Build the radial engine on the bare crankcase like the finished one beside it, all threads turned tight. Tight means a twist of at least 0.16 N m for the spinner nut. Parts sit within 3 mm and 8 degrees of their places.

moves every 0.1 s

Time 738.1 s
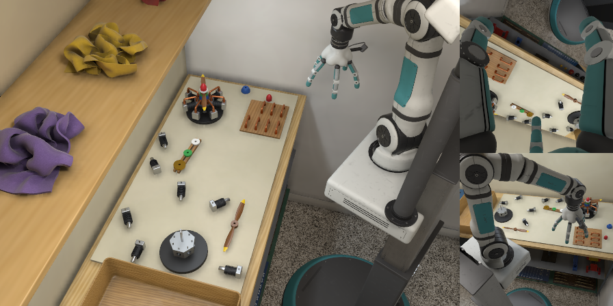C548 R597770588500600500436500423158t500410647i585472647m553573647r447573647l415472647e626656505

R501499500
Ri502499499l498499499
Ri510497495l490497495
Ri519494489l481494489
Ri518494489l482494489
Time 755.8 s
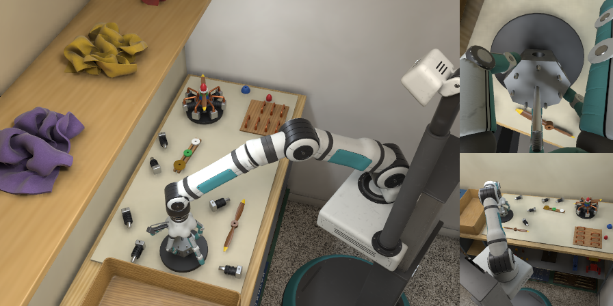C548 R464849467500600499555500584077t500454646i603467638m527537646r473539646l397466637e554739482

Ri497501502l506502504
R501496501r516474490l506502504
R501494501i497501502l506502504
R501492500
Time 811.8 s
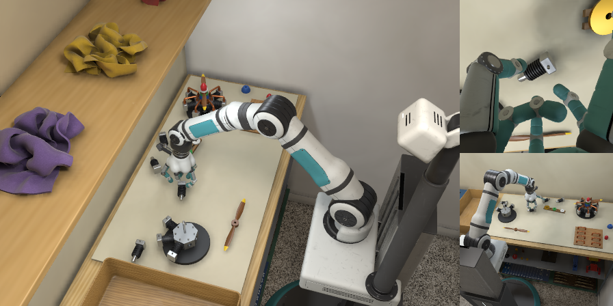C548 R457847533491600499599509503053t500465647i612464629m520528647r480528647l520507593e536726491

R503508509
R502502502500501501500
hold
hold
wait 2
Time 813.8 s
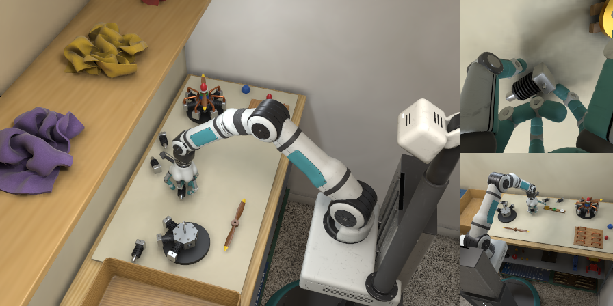C548 R458860534490599500599510502053t500465647i612464629m520528647r480528647l520507593e532733494

hold
hold
Rt500510500m495493500r504493501
Rt500512500m496494501
Rm495493501r505493500
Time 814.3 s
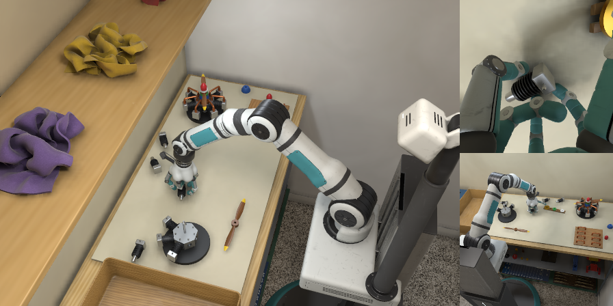C548 R458860534490599500599510502042t500473647i612464629m517524647r482524648l520507593e532733494

Rm496494500r505494499
Rt500503500m497495499r503496499
Rt500504499m496494498r504494498
Rt500506498m495493496r505492496
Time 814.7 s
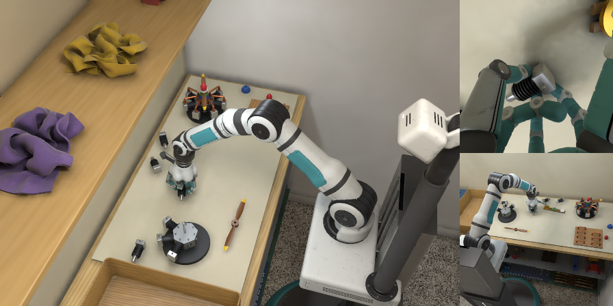C548 R458860534490599500599510502033t500476648i612464629m515520648r486520648l520507593e532733494

Rt500507497m494491495r506490495
Rt500509496m494490495r506489495
Rt500510495m495489495r505489495
Rt500512494r504489495
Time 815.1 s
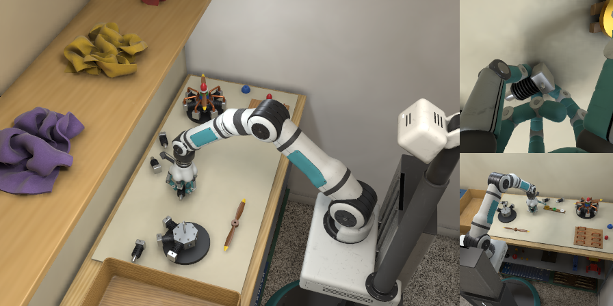C548 R458860534490599500599510502029t500475648i612464629m512518646r488518647l520507593e532733494

hold
R501498500
R501492499
R502485497
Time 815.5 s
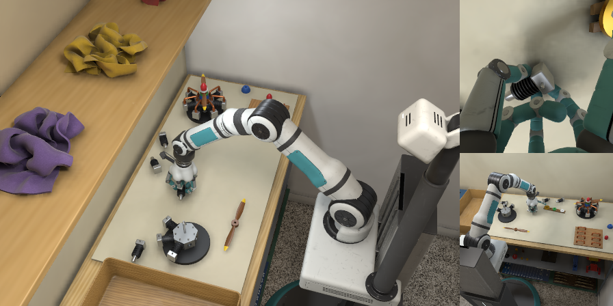C548 R458859534490599500599510502029t500475647i612464629m512518646r488518646l520507593e533732494

R505478488500500501500
R508476476499501501500
R511483460499501502500
R514493449499502502500
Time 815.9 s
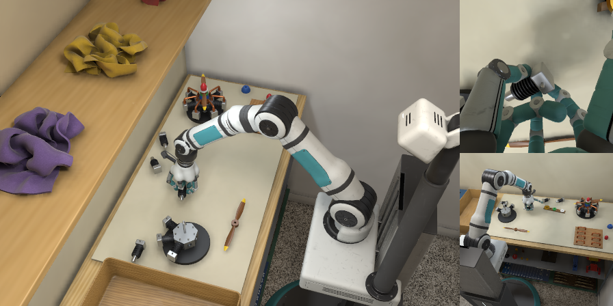C548 R461851524488599500599512501029t500475647i612464629m512518646r488518646l520507593e538723488

R515498446499502502500
R514498451499501502500
R511498464499501502500
R507499478
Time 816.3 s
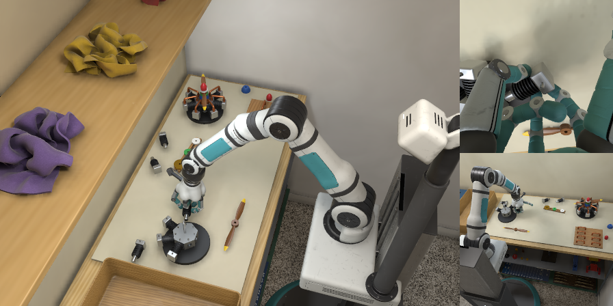C548 R466851505485599500599515499029t500475647i612464629m512518646r488518646l520507593e542715478

R504499491
R502499498
hold
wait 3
R502499501
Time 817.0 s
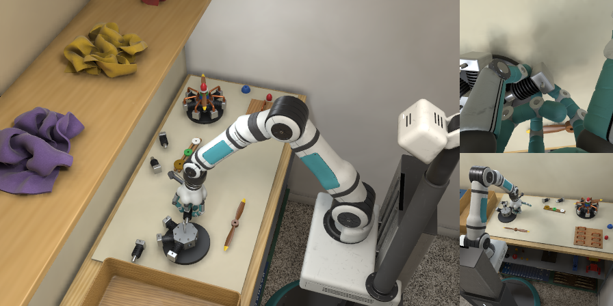C548 R467851501485599499599515498029t500475647i612464629m512518646r488518646l520507593e543715477

hold
R501499501
hold
R501499501
hold
R501499498
R501499496
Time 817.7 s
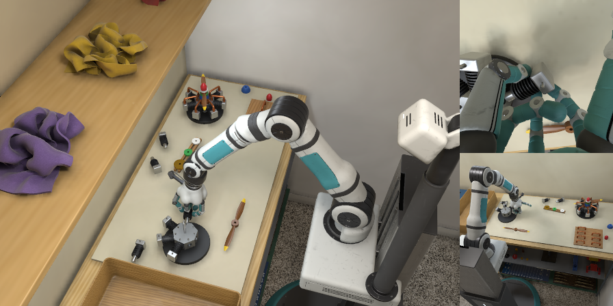C548 R467851501485599499599515498029t500475647i612464629m512518646r488518646l520507593e542715477

R501499494
R501498493
R500498492500500501500
R500499492
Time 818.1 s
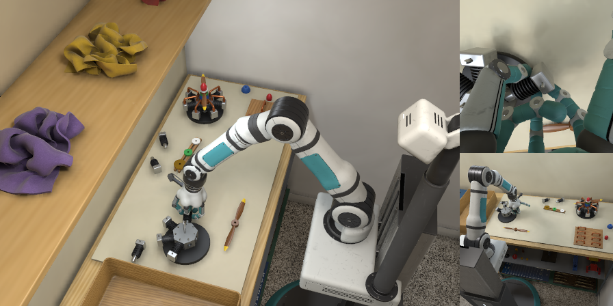C548 R467851498484599499599516498029t500475647i612464629m512518646r488518646l520507593e543714476

R501499492
R501499491
R501499492
R501499495
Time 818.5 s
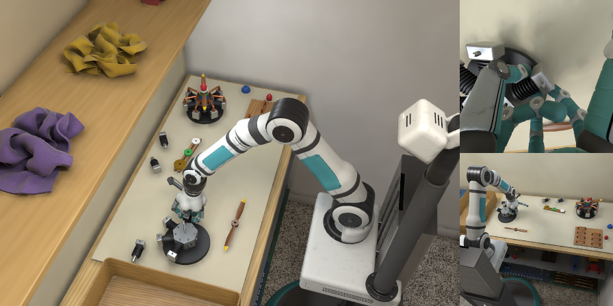C548 R467851494484599499599516498029t500475647i612464629m512518646r488517646l520507593e543714474

R501498497
hold
hold
R501499500
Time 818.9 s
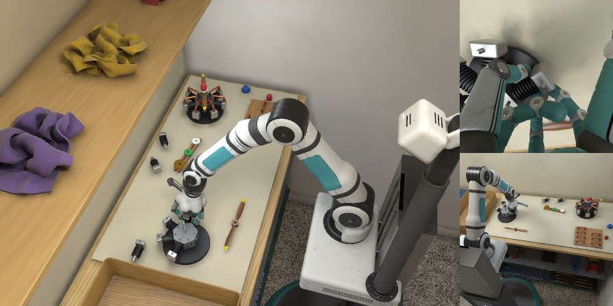C548 R467851493484599499599516498029t500475647i612464629m512518646r488518646l520507593e543713474

hold
hold
hold
Rt500487499m504506499r496506499
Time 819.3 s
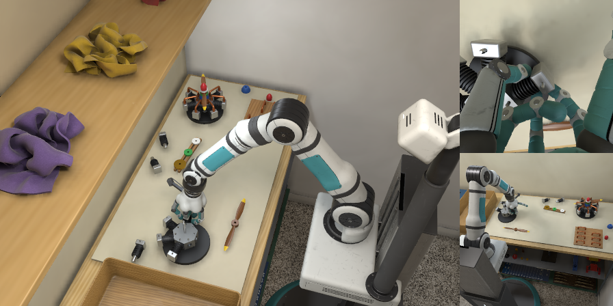C548 R467851493484599499599516498029t500475647i612464629m512518646r488518646l520507593e543713474

Rt500491496
Rt500491496
Rt500492499m506508500r494507500
Rt500497502m505506501r495507501
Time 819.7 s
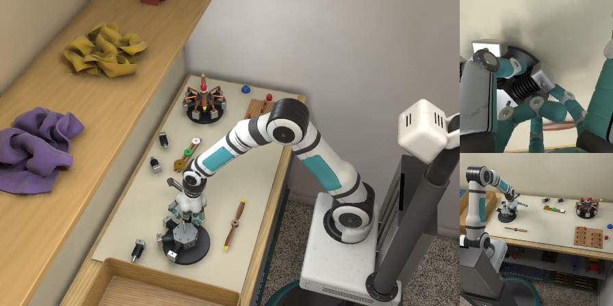C548 R467851493484599499599516498046t500464644i612464629m516524645r484523645l520507593e543713474

Rt500500503r496505501
Rt500503502m502502501r498502501
hold
Rm501500501
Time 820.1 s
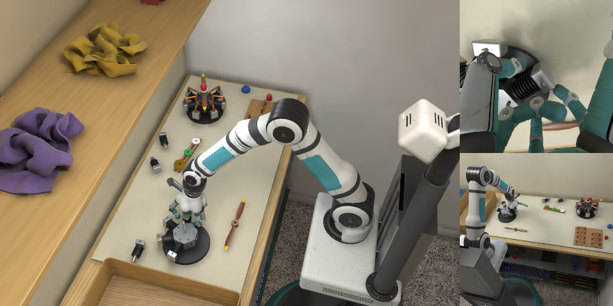C548 R467851493484599499599516498054t500465647i612464629m520528646r480528646l520507593e543713474

hold
hold
R501492501
R501483501
R500469500501495500500
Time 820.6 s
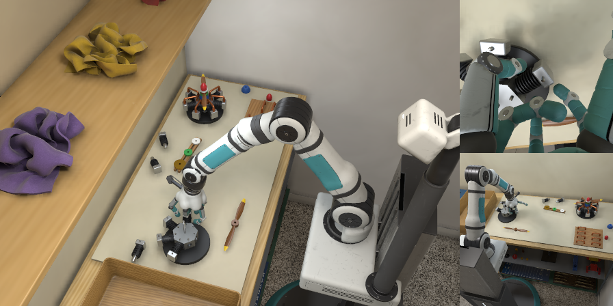C548 R467846493484599499599516499054t500465647i612464629m520528647r480528646l520507593e545712473

R499459498502488499500
R495457497504476499500
R492463495505465498500
R490476494506457497500
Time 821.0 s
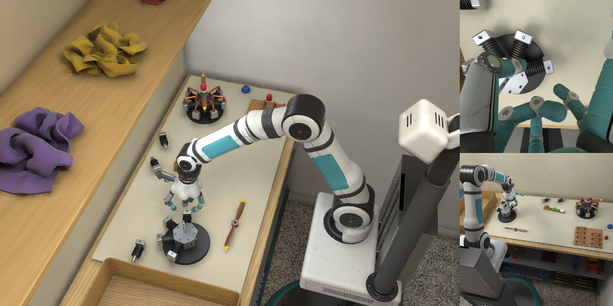C548 R464829491486599499591513540054t500465647i612464629m520528647r480528646l520507593e552707470

R488488494507453498500
R488496494506452498500
R489498493506451497500
R490500493505451497500
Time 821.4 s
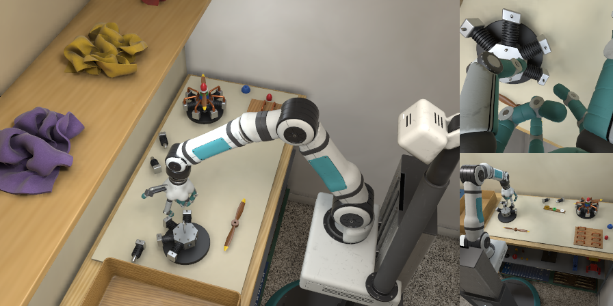C548 R459828488491600500541503591054t500465647i612464629m520528647r480528646l520507593e548709469

R489500494505451497500
R489499494504451497500
R489499493504451497500
R489499494503451497500
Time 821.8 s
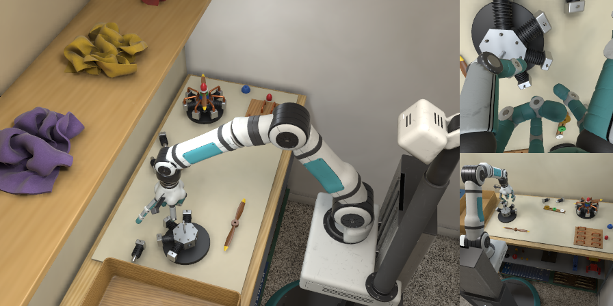C548 R453828485495600501469497595054t500465647i612464629m520528647r480528646l520507593e543712468

R489499494502451497500
R489499494502451497500
R489499493502451497500
R489499493501451497500
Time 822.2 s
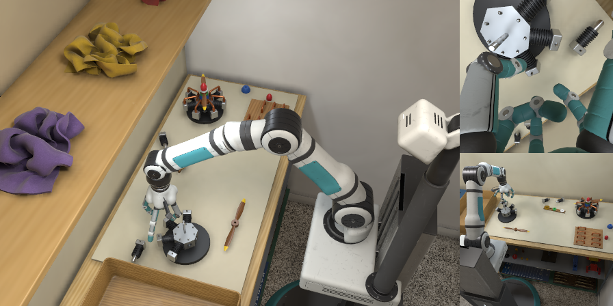C548 R448828481499600502413498549054t500465647i612464629m521528647r480528646l520507593e538716467

R489499494500451497500
R489499494500451496500
R489499494500451496500
R489500493499451496500
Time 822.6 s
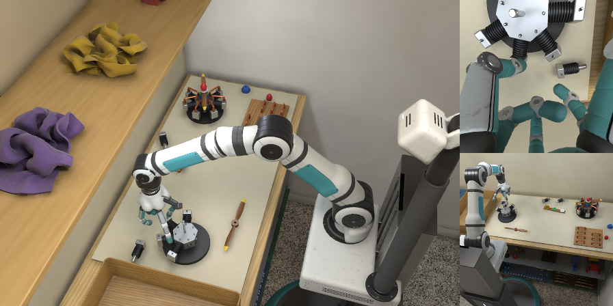C548 R443828479503600502401503486054t500465647i612464629m521528647r480528646l520507593e533721466

R489500493499451496500
R489499494498451497500
R489498494497451496500
R489499494497451496500
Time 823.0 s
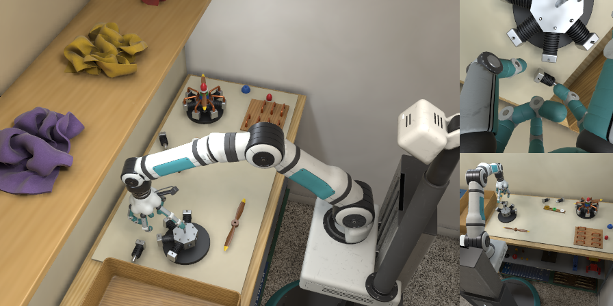C548 R437828475508600503444507418054t500465647i612464629m521528647r480528646l520507593e528726465

R489499493497451496500
R490499493496451496500
R490499494495451496500
R489500494495451496500
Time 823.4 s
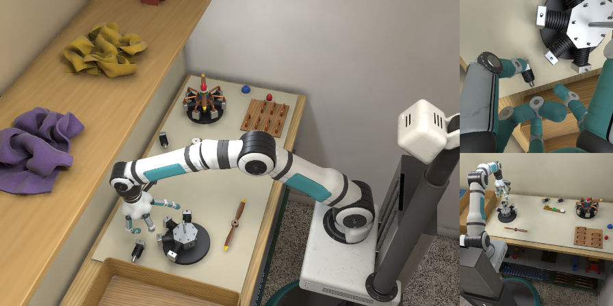C548 R432828472511599504514502401054t500465647i612464629m521528647r480528646l520507593e523732463

R489503494495451496500
R489513493494451495500
R489525493493452495500
R490536494493455496500
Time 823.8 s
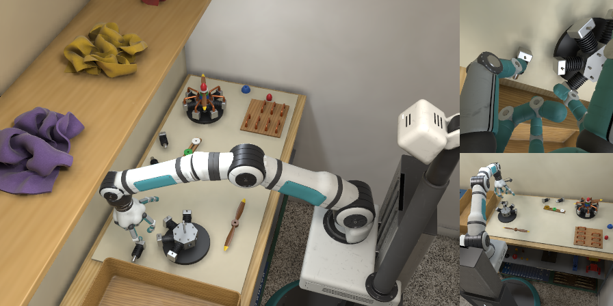C548 R427836469516599505576491436054t500465647i612464629m521528647r480528646l520507593e516744462

R491541495494459496500
R494533497495470497500
R497521498497482499500
R500508500498491500500
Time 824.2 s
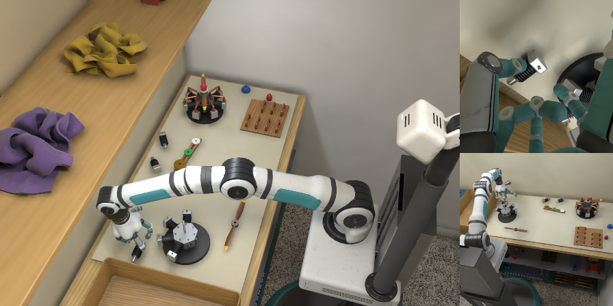C548 R424849468518598506594484471054t500465647i612464629m520528647r480528646l520507593e511756461

hold
hold
hold
R501508500501501501500
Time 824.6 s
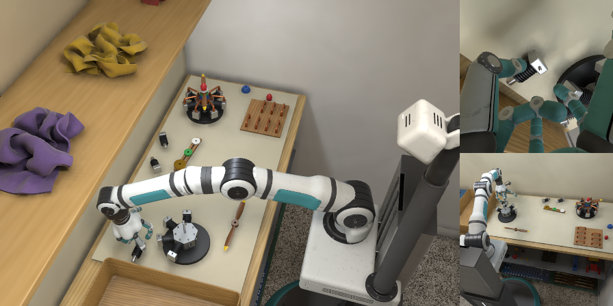C548 R424849468518598505595484471054t500465647i612464629m521528647r480528646l520507593e511757461

R501517500
R501519500
R501516500
R502513501
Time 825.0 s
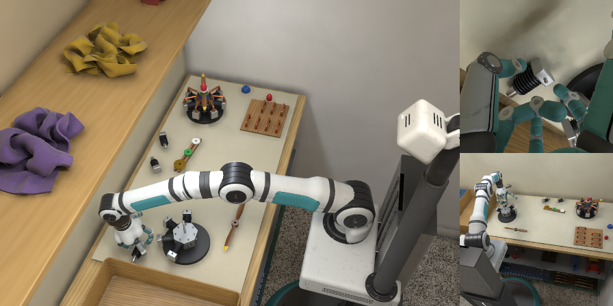C548 R424857467518598506594485471054t500465647i612464629m520528647r480528646l520507593e510761461

R502510501
R501506501
R501503500
R502501500
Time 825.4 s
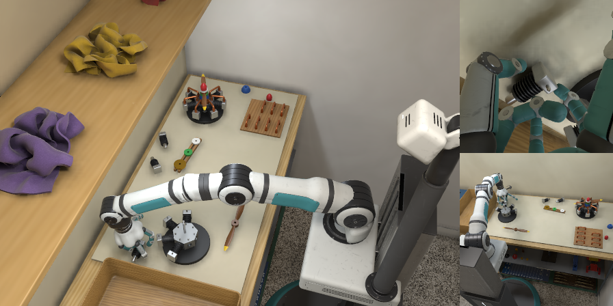C548 R424860467518598506594485471054t500465647i612464629m520528647r480528646l520507593e509763461

hold
hold
Rt500511500m495493500r504494501
Rt500513500m495494501
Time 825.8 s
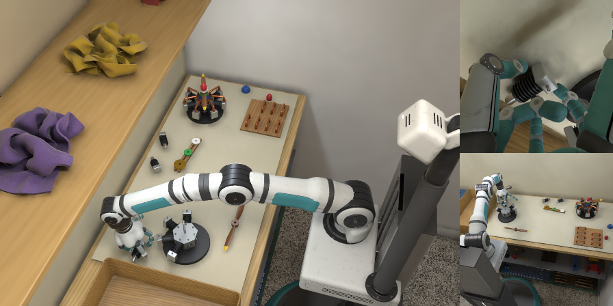C548 R424860467517598506594485471051t500467647i612464629m520527647r480527647l520507593e509763461

Rm495493501r505494501
Rm496494499r505493499
Rt500503500m496494499r504495499
Rt500504499m494492497r505493498
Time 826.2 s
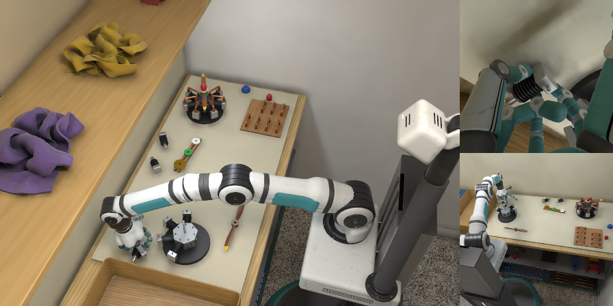C548 R424860467517598506594485471034t500476648i612464629m515521648r485521648l520507593e509763461

Rt500506498m493490496r506492497
Rt500507496m493488494r506490496
Rt500509495m494487493r505489495
Rt500511494m495488494r504489495
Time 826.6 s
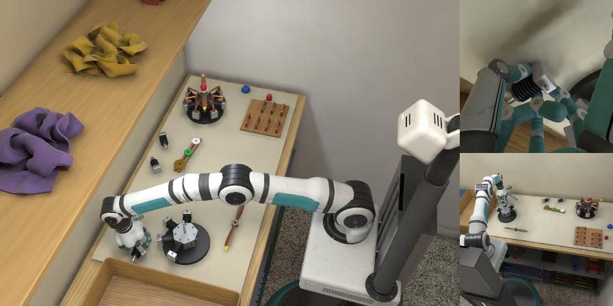C548 R424860467518598506594485471029t500475647i612464629m512518647r488518647l520507593e509763461

Rt500514493m497489494r502490494
hold
R501498501
R501492501
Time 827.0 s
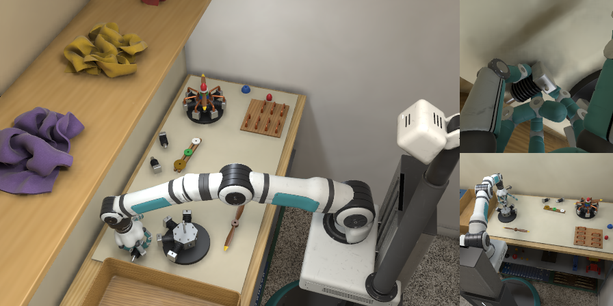C548 R424860467518598506594485471029t500475647i612464629m512517646r488517645l520507593e509763461

R502482501
R506465506500502501500
R512451512500504501500
R523446522500508501500
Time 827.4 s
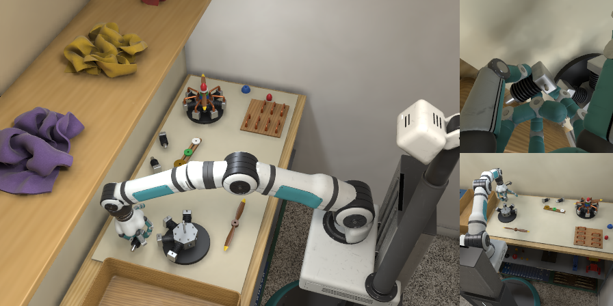C548 R427844471517598505593486467029t500475647i612464629m512517646r488517645l520507593e513752462

R533450530500511501500
R541462533500513501500
R547475532500515501500
R550487528500516501500
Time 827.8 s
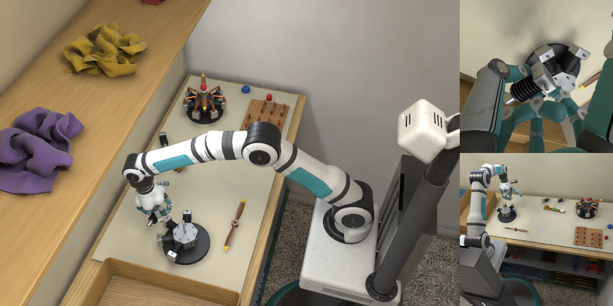C548 R445830485515599502585488448029t500475647i612464629m512517646r488517645l520507593e526729468

R552494523500516501500
R555502516500515500500
R556507511500515500500
R557514505500515500500
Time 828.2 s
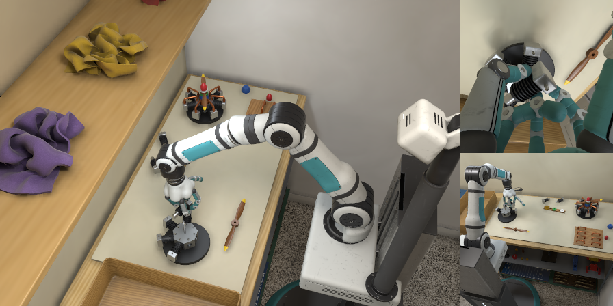C548 R469832491514599498570489430029t500475647i612464629m512517646r488517645l520507593e541715471

R555521500500515501500
R546531497500512500500
R533538497499508500500
R518533498499504500500
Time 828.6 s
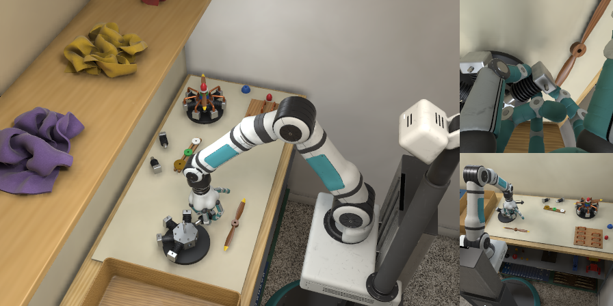C548 R485845490512599496559489420029t500475647i612464629m512517646r488517645l520507593e546711472

R507521499
R503509500
R501502500
hold
hold
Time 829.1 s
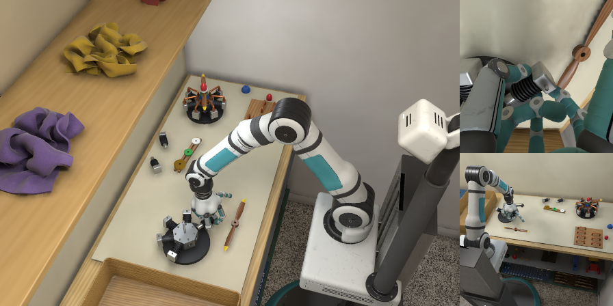C548 R487851489512599495558489419029t500475647i612464629m512517646r488517645l520507593e544712473

R499498499502500500500
R498498498504499501500
R496499496
R496499496
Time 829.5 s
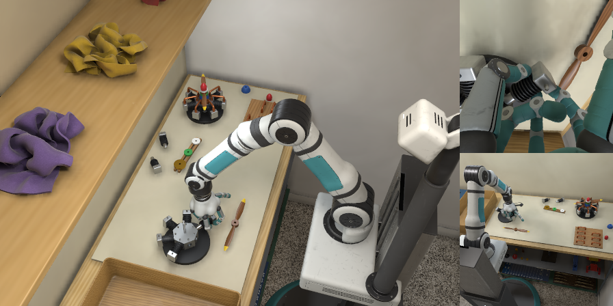C548 R485851488512599499559492420029t500475647i612464629m512517646r488517645l520507593e544712472

R495499496
R494499495
R494499495
R494499495
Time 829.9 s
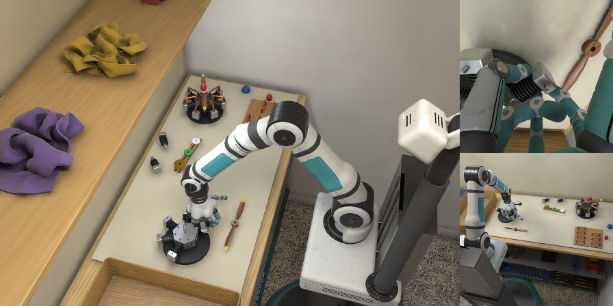C548 R483851486512599499559492420029t500475647i612464629m512517646r488517645l520507593e542713471

R495499496
R497498497
R499498499
R499499500
